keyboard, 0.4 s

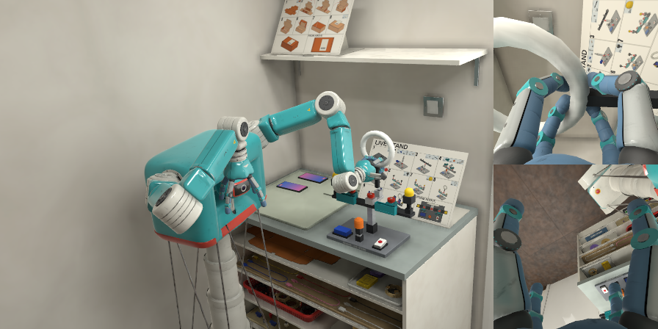R -78 574 1294, 0 100 0, 53 0 85, 126, tips 0 -73 123, 72 0 123, 0 72 123, -72 0 123. L 421 676 1731, 71 0 71, 51 68 -52, 24, tips 0 23 122, 14 0 122, 0 -15 122, -23 0 122. Base. Camera 961, -4 34 94, 99 11 0

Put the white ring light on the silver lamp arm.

L> d3 f4 w1 l1 x15
